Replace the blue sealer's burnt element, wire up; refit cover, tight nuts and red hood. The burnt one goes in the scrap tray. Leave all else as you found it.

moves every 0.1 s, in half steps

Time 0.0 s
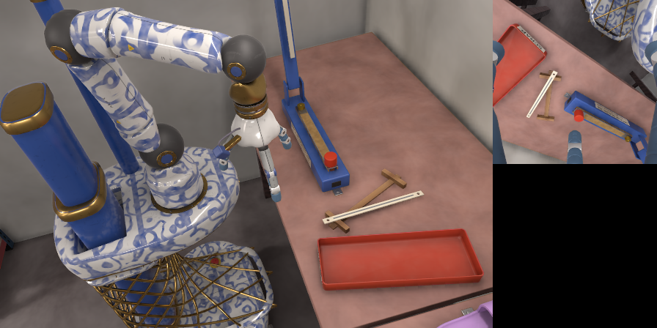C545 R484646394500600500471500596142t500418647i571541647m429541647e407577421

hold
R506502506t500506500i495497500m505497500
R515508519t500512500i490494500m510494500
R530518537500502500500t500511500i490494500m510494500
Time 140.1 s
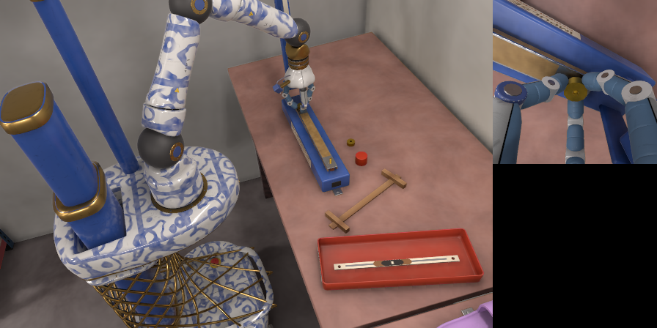C545 R513699508500600500486500599018t500484646i515508646m486509646e452592476

R500498500500536500500
R500498500500536500500i473486481
R499498501500530500500m524483481
hold
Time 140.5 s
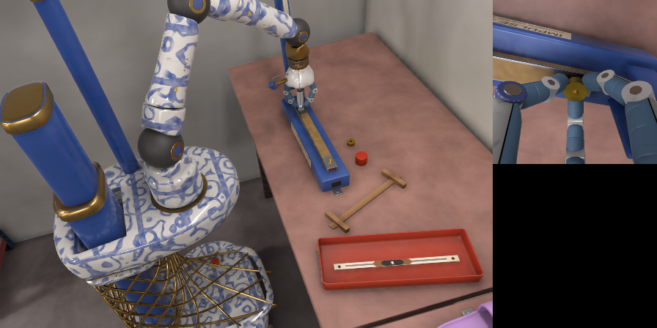C545 R513699508500600500511500599018t500484646i515508646m486509646e451593477

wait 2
Rt500512494i485492492m514491492
Rt500501500i500499500m501500500
Rt500499500i501500500m499500500
R500500500t500499500i501501500m499501500
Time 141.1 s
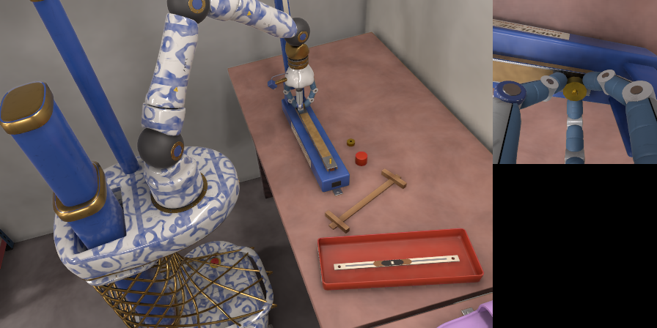C545 R513699508500600500513500599022t500481647i517509646m484509646e451593478

Rt500499499i501501499m499501499
Rt500498499i502502499m498501499
Rt500494500i504503500m496503500
Rt500493500
Rt500496500m497502501
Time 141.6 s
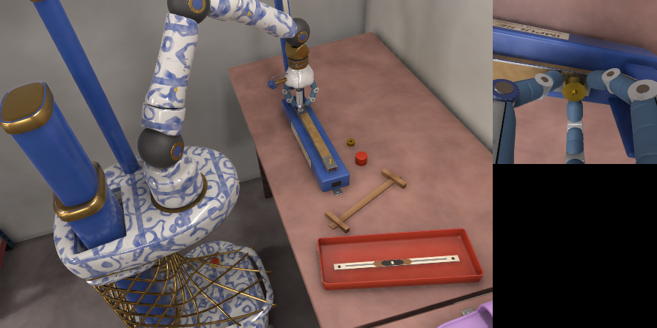C545 R513699508500600500513500599031t500476646i520512646m480512646e451593478

hold
R500500500500480500500
R500500500500444500500
R500498500500418500500
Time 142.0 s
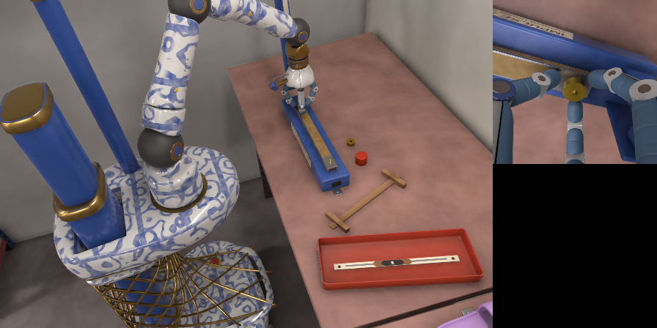C545 R513699508500600500494500600034t500475646i521512646m479512646e452593476

R501498499500410500500t500500501i501500501e512496483
R500500500501428501500
R500500500501464501500
R500500500
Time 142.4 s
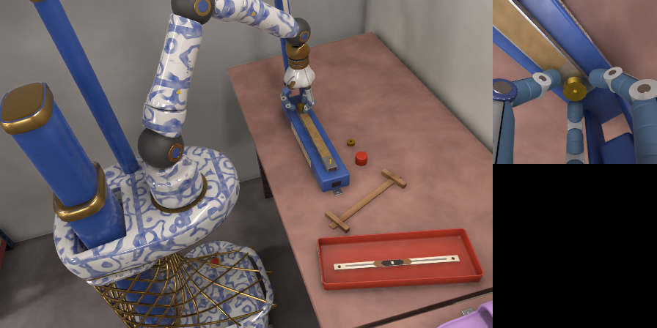C545 R513699508499600500448500585034t500475647i522512647m479512646e454592473

hold
hold
Rt500506500i495497500m504497500
hold
